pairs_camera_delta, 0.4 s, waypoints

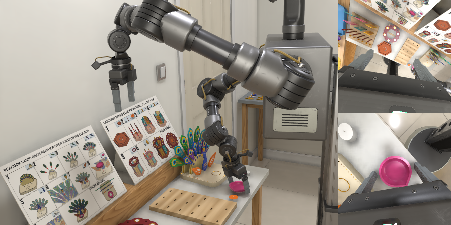R 305 321 1626, 29 87 40, 49 23 -84, 102. L -148 -32 1247, 6 95 29, 27 -30 92, 110. Base. Camera 1571, -6 -95 -29

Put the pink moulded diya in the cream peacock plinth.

R: position x=-1 y=+0 z=+0 rotation rx=+0.0 ry=-0.1 rz=+0.2 grip=-40 | L: position x=+0 y=+0 z=+0 | base forward=+0 left=+0 turn_left=+0.0
